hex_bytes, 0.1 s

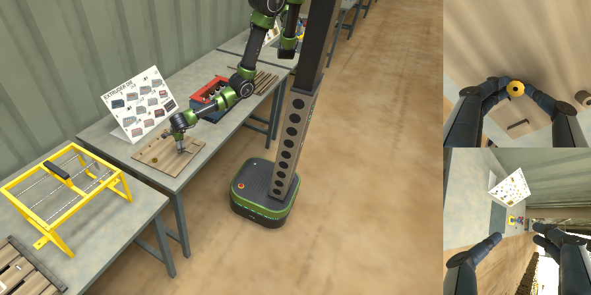R 446 600 2019, 11 34 93, 4 -94 34, 50, tips 0 -34 145, 12 33 147, -12 33 146. L -219 967 1027, 0 100 0, -40 0 92, 21, tips 0 19 144, 12 -19 146, -12 -19 146. Base. Camera 1846, 1 68 73, 100 -1 0

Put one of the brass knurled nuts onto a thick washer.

8008008008008008009908008008008008008008008008007FC80C7678057FC81DF42800800800800800800800800800800800800
